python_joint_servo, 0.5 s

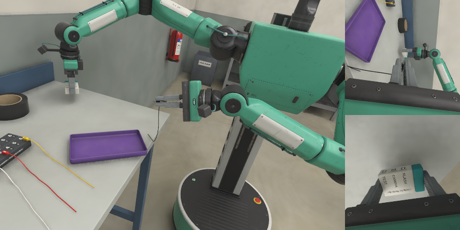R joints 38 110 -66 86 110 -66 -155, 311 -792 54, 0 1 -100, -77 -64 -1, 79. L joints 61 -7 -74 90 -120 34 -106, 453 -377 170, 2 -96 -29, -27 -28 92, 6. Torso joints 612. Camera 1012 -226 447, -86 -16 -48, -27 95 17
right.servo_j([0.662, 1.913, -1.148, 1.493, 1.912, -1.153, -2.697])
right.gripper.move(0.079)
left.servo_j([1.072, -0.126, -1.287, 1.577, -2.095, 0.601, -1.847])
left.gripper.move(0.006)
torso.move(0.612)

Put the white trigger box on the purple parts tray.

right.servo_j([0.662, 1.965, -1.082, 1.545, 1.953, -1.201, -2.402])
right.gripper.move(0.069)
left.servo_j([1.072, -0.126, -1.287, 1.578, -2.096, 0.601, -1.846])
left.gripper.move(0.000)
